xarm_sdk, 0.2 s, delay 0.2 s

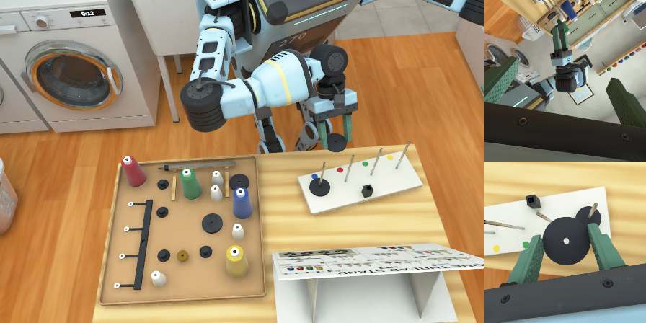R 487 -141 175, 50 -9 -86, -15 -99 2, 55. L 616 184 317, -27 -89 -38, 50 -46 73, 110. Base. Camera 954 -587 1008, -52 20 -83, 44 89 -6
right.set_servo_cartesian([486.8, -140.8, 175.2, 178.9, -30.3, -7.8])
right.set_gripper_position(425)
left.set_servo_cartesian([616.4, 183.7, 316.9, 117.1, 34.5, -0.7])
left.set_gripper_position(850)
base.move(0.0, 0.0, 0.0)

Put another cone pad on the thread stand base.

right.set_servo_cartesian([496.5, -108.3, 177.6, 178.9, -30.3, -11.3])
right.set_gripper_position(352)
left.set_servo_cartesian([616.0, 183.6, 317.0, 117.1, 34.5, -0.8])
base.move(-0.1, 0.2, 0.0)
